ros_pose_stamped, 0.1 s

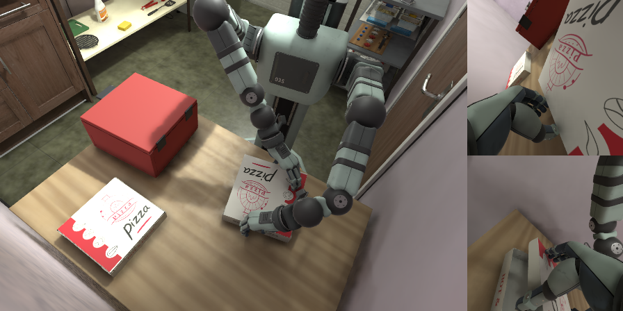R 436 87 87, 10 17 -98, 48 85 20, 81, tips 15 -12 103, 18 89 104, 3 89 105, -10 90 102. L 614 55 35, 5 0 -100, -16 99 -1, 32, tips 11 -17 104, 17 -62 105, 4 -62 105, -11 -62 103. Base. Camera 939 41 800, -57 -14 -81, -35 93 8
right_pose: {position: {x: 0.4364, y: 0.0871, z: 0.0866}, orientation: {x: 0.253, y: 0.962, z: 0.095, w: 0.028}}
right_gripper: {position: 0.0806}
right_thumb: {thumb_x: 0.0148, thumb_y: -0.0119, thumb_z: 0.1027}
right_index: {index_x: 0.0181, index_y: 0.0890, index_z: 0.1043}
right_middle: {middle_x: 0.0032, middle_y: 0.0895, middle_z: 0.1055}
right_ring: {ring_x: -0.0105, ring_y: 0.0898, ring_z: 0.1021}
left_pose: {position: {x: 0.6144, y: 0.0553, z: 0.0350}, orientation: {x: -0.079, y: 0.997, z: -0.003, w: 0.025}}
left_gripper: {position: 0.0323}
left_thumb: {thumb_x: 0.0113, thumb_y: -0.0167, thumb_z: 0.1041}
left_index: {index_x: 0.0174, index_y: -0.0618, index_z: 0.1051}
left_middle: {middle_x: 0.0036, middle_y: -0.0616, middle_z: 0.1049}
left_ring: {ring_x: -0.0106, ring_y: -0.0624, ring_z: 0.1025}
base: {forward: 0.0000, left: 0.0000, turn_left: 0.000}

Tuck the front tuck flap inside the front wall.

right_pose: {position: {x: 0.4364, y: 0.0866, z: 0.0868}, orientation: {x: 0.252, y: 0.963, z: 0.094, w: 0.029}}
right_thumb: {thumb_x: 0.0109, thumb_y: -0.0089, thumb_z: 0.1037}
right_index: {index_x: 0.0171, index_y: 0.0900, index_z: 0.1043}
right_middle: {middle_x: 0.0032, middle_y: 0.0897, middle_z: 0.1054}
right_ring: {ring_x: -0.0104, ring_y: 0.0904, ring_z: 0.1025}
left_pose: {position: {x: 0.6134, y: 0.0550, z: 0.0351}, orientation: {x: -0.079, y: 0.997, z: -0.003, w: 0.024}}
left_gripper: {position: 0.0322}
left_thumb: {thumb_x: 0.0131, thumb_y: -0.0166, thumb_z: 0.1040}
left_index: {index_x: 0.0176, index_y: -0.0619, index_z: 0.1052}
left_middle: {middle_x: 0.0036, middle_y: -0.0624, middle_z: 0.1051}
left_ring: {ring_x: -0.0106, ring_y: -0.0620, ring_z: 0.1025}
base: {forward: -0.0001, left: 0.0001, turn_left: 0.000}
